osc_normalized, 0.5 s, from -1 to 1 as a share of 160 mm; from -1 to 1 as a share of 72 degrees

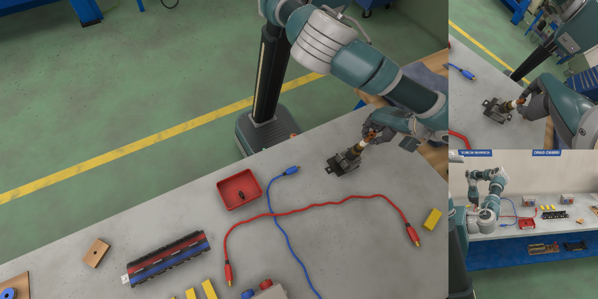R 523 -93 1005, 0 -1 -100, -100 -4 0, 3, tips 13 33 124, 16 56 125, 6 45 63, -10 42 56, -22 42 51. Base. Camera 669 -595 1608, -43 16 -89, 42 91 -3

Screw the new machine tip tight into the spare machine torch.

[0.021, -0.001, -0.010, -0.004, -0.007, -0.819, 1.00, 0.015, 0.001, 0.000, 0.000, 0.000, 0.000, 0.000, 0.000, 0.000, 0.000, 0.000, 0.000, 0.000, 0.000, 0.000, 0.000, 0.000, 0.000]
